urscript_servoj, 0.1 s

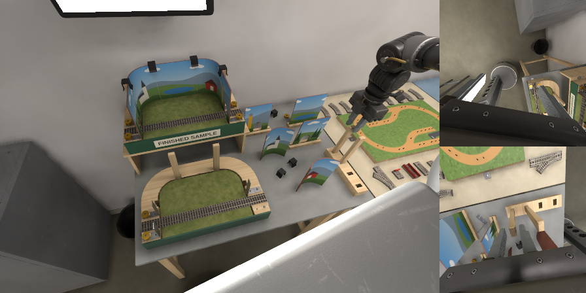R joints 99 71 -126 65 -66 15 5, 425 -695 199, 0 1 -100, -99 15 0, 28. L joints 164 59 -134 135 -84 39 -150, 331 400 498, 0 -1 -100, 82 -57 0, 110. Torso joints 928. Base. Head -23 52. Camera 119 -29 767, 57 -24 -79, -39 -92 0
servoj([1.7274, 1.2347, -2.2073, 1.1271, -1.1440, 0.2561, 0.0793]) # right
rq_move(190) # right
servoj([2.8612, 1.0223, -2.3445, 2.3596, -1.4628, 0.6857, -2.6260]) # left
rq_move(0) # left
set_torso([0.928])
set_base([0.000, 0.000, 0.0000])
set_head([-0.4026, 0.9069])

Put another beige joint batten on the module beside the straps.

servoj([1.6266, 1.2270, -2.1401, 1.1014, -1.1086, 0.2474, 0.0759]) # right
servoj([2.8615, 1.0233, -2.3449, 2.3601, -1.4632, 0.6853, -2.6263]) # left
set_base([0.000, 0.000, -0.0001])
set_head([-0.4012, 0.9069])
